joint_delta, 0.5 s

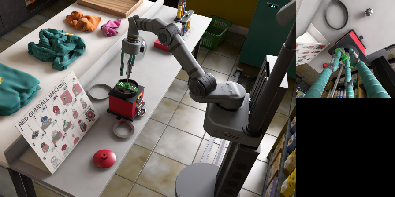R joints -20 51 50 60 -11 90 124, 633 -109 222, 6 26 -96, -9 -96 -27, 33. Torso joints 777. Base. Camera 240 1260 1362, 13 -72 -68, -96 -25 8

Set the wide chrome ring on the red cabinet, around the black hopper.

R653275687257432456527495 B500500500
